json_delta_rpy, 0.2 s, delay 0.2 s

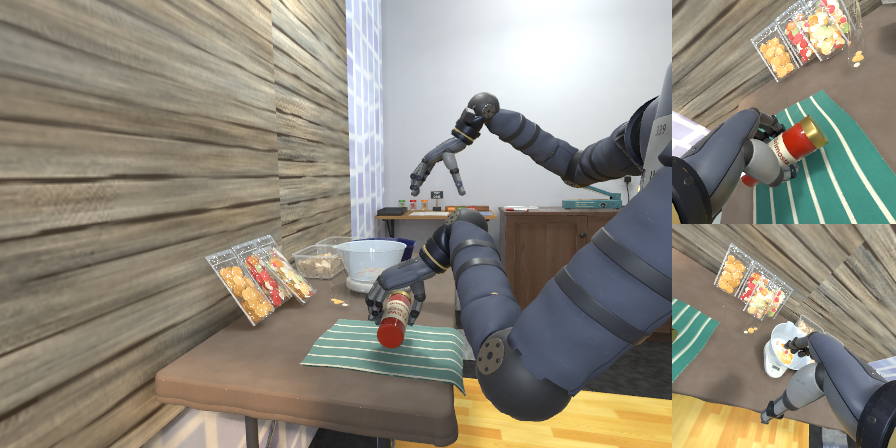R 486 -358 293, 0 0 -100, 100 0 0, 96, tips 15 -12 123, 21 106 124, 4 106 125, -13 107 122, -28 104 102. L 502 -62 62, 15 -8 -99, -97 -20 -13, 41, tips 15 -18 124, 21 -73 125, 5 -74 125, -13 -76 121, -28 -88 110. Camera 256 674 337, 45 -89 -12, -90 -44 -3

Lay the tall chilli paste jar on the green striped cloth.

{"left": {"position": {"x": -4.3, "y": -4.1, "z": -1.8}, "rotation": {"roll": 1.7, "pitch": 0.7, "yaw": -0.3}, "grip": 0.27}}
